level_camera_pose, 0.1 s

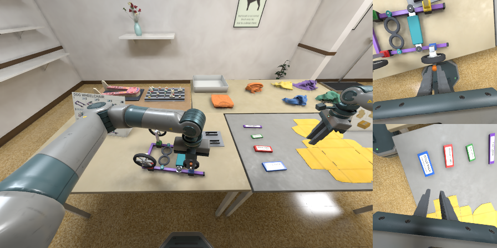R 648 500 415, 0 100 0, 37 0 93, 27. L 19 517 281, 0 100 0, 99 0 -12, 12. Base. Head 0 43. Camera 709, 0 68 73, 100 0 0
R662625354500600500537500593027 L505629320500600500599500488012 B500500500 E500500

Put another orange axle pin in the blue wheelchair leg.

L505629321500600500599500488000
